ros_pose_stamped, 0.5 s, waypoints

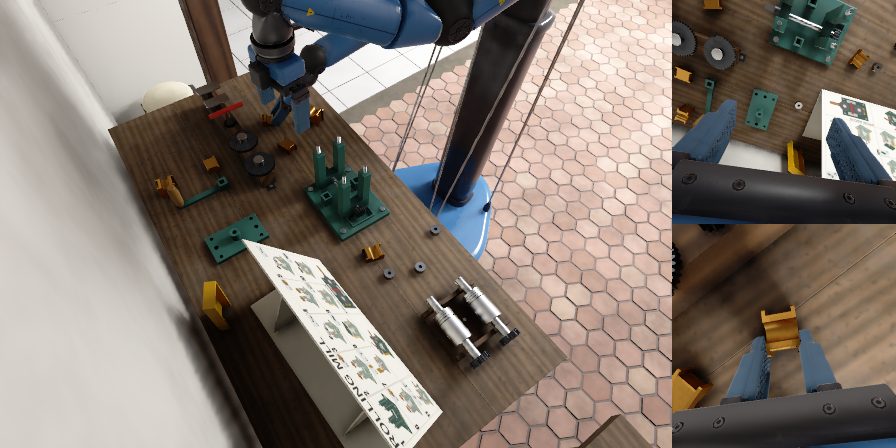R 475 -349 22, 44 -33 -83, -60 -80 0, 33. L 637 -40 354, 0 0 -100, 0 100 0, 94. Base. Camera 948 460 880, -35 -40 -85, -74 67 -1
right_pose: {position: {x: 0.4751, y: -0.3492, z: 0.0218}, orientation: {x: 0.908, y: -0.302, z: 0.274, w: 0.090}}
right_gripper: {position: 0.0327}
left_pose: {position: {x: 0.6368, y: -0.0397, z: 0.3538}, orientation: {x: 0.000, y: -1.000, z: 0.000, w: 0.000}}
left_gripper: {position: 0.0940}
base: {forward: 0.0000, left: 0.0000, turn_left: 0.000}

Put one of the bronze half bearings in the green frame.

right_pose: {position: {x: 0.4844, y: -0.1990, z: 0.1289}, orientation: {x: 0.942, y: -0.186, z: 0.276, w: 0.051}}
right_gripper: {position: 0.0000}
left_pose: {position: {x: 0.5583, y: 0.1288, z: 0.3181}, orientation: {x: 0.139, y: -0.978, z: 0.031, w: -0.154}}
base: {forward: 0.0000, left: 0.0001, turn_left: 0.000}
